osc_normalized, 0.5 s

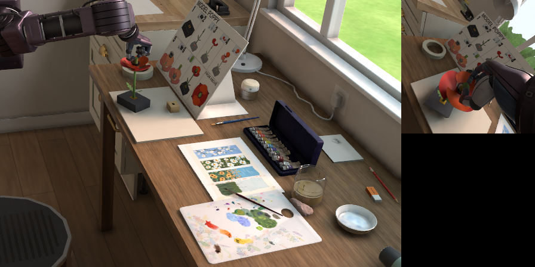R 469 -41 172, 1 6 -100, 89 45 4, 6, tips 15 25 89, 16 51 91, 6 38 54, -9 36 48, -18 35 44. Base. Camera -87 -1754 992, 37 78 -51, 92 -37 10

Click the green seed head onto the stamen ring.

[0.003, 0.001, 0.062, 0.000, 0.000, 0.000, 1.00, 0.001, 0.000, -0.007, 0.000, 0.000, 0.000, 0.000, -0.001, -0.006, 0.001, 0.001, -0.006, 0.000, 0.000, 0.000, 0.000, 0.000, 0.000]
